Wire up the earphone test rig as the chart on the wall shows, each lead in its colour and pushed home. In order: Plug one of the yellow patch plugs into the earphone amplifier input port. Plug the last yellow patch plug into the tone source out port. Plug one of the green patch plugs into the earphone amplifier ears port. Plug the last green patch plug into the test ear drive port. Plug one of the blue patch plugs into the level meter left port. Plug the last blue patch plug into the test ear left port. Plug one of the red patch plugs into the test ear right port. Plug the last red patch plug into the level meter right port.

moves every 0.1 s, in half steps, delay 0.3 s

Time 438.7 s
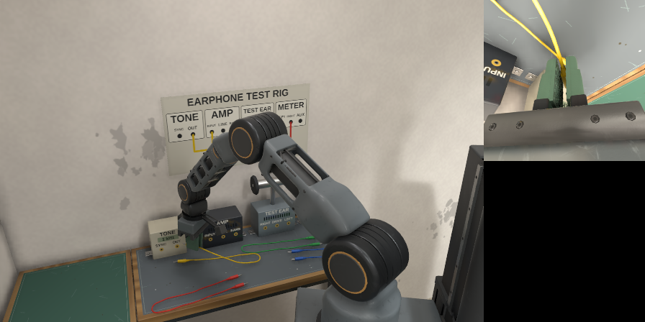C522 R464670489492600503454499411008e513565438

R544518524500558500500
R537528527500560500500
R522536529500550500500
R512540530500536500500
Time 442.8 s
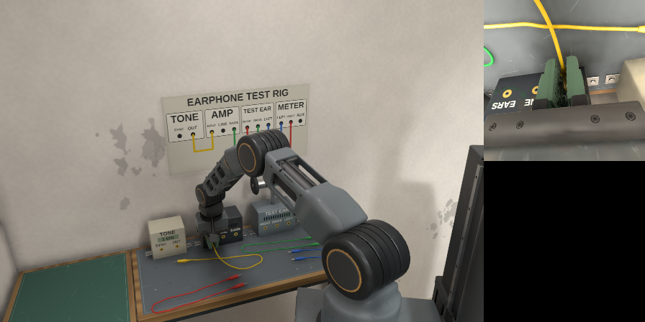C522 R475682508497600508405499468014e516578448

R505482491
R506464484500498500534
R503452479500488500500
R500450476500476500500
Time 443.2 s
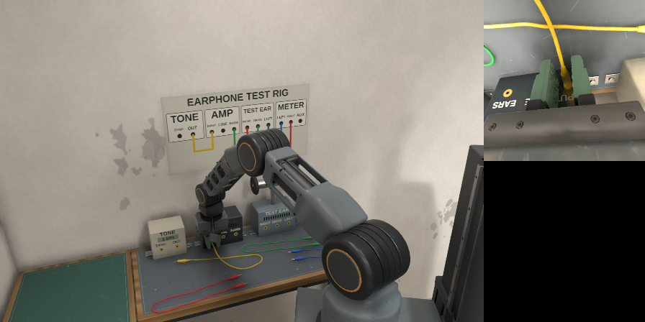C522 R475681507497600508405499468019e516578448

R491456476500458500500
R482466475500442500500
R473478475500434500500
R465486477500432500500
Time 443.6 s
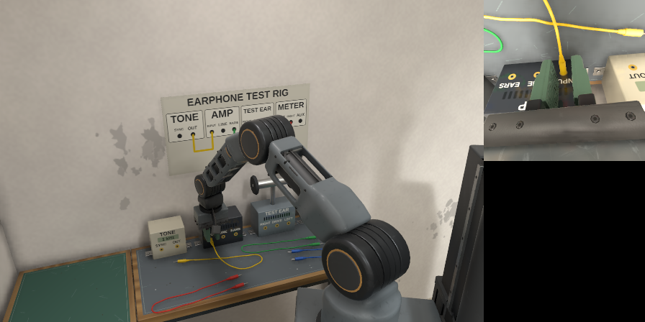C522 R475672503496600508408499460019e517569444

R458496480500432500500
R456508481499432498500
R458520482500432500500
R466528485500432500500
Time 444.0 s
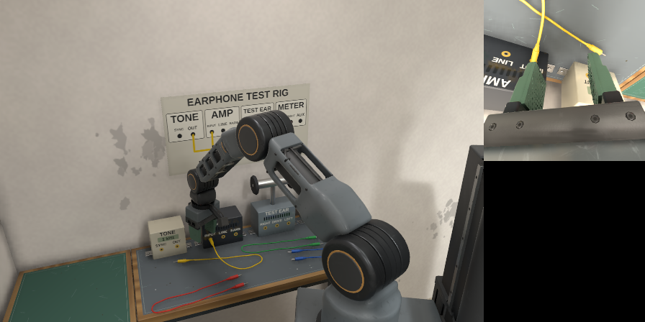C522 R468666498492600505442499419053e516565441

R478536490500436500500
R488542492500446500500
R496542495500466500500
R499538498501484502500
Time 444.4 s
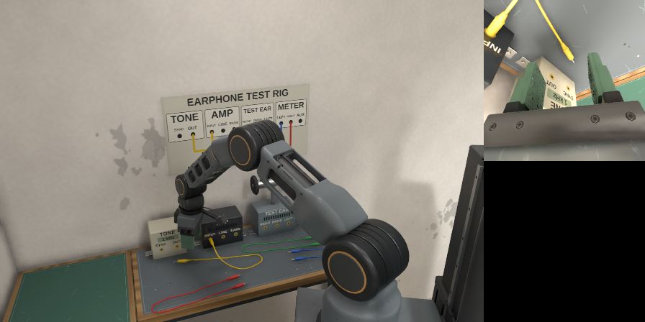C522 R460670494492600501483499401053e512571441

R502524499501494502500
hold
hold
R496510500500500500486
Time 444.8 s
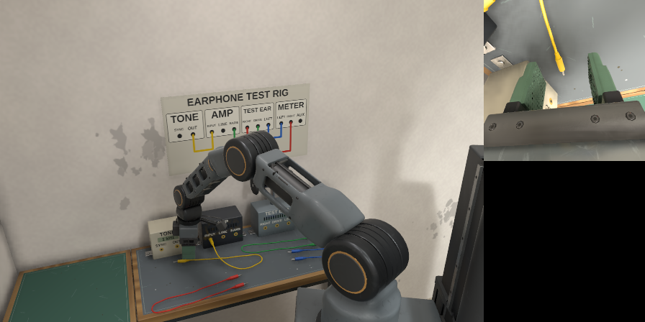C522 R458679493491600498512499401053e509577443

R488522499500498500500
R488536499500496500500
R493540499500496500500
R497534499
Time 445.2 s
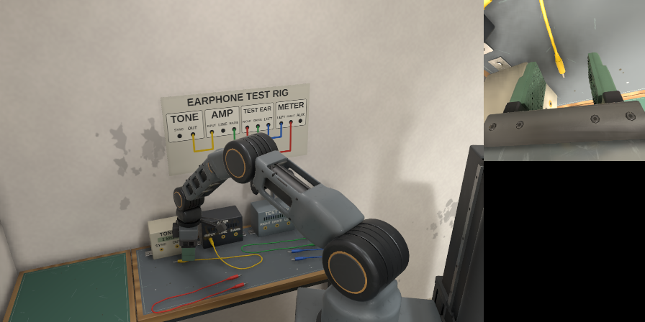C522 R457681494491600498513499401053e509579443

R499526498
R502514499
hold
R502504499500500500461
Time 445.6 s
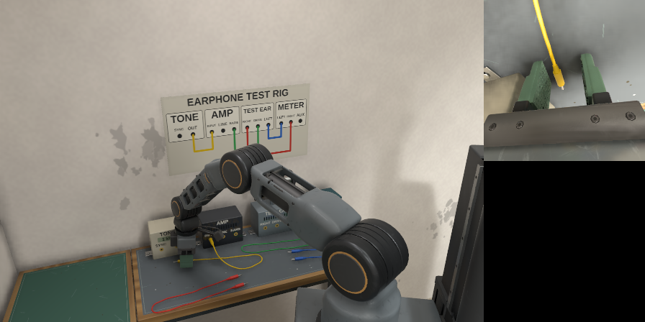C522 R455688494492600498515499401039e506585444

hold
hold
hold
hold
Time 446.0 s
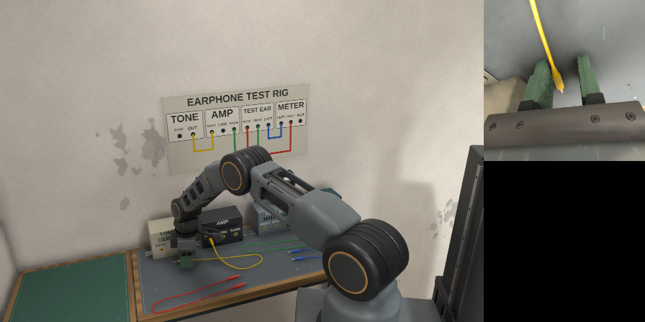C522 R455689493492600498515499401027e506587444

hold
hold
hold
R505484496
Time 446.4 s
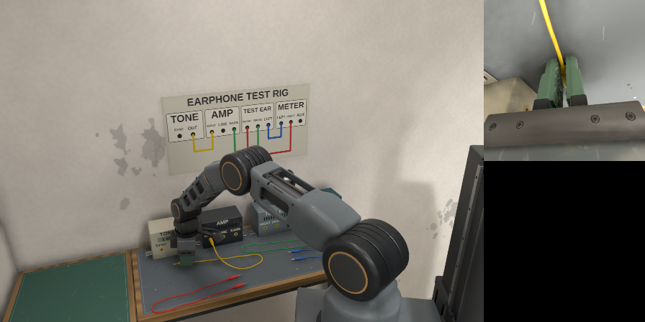C522 R455689493492600498515499401008e506587444

R507462490500506500500
R507444486500522500500
R506438484500542500500
R504444485500558500500
R502452486500566500500
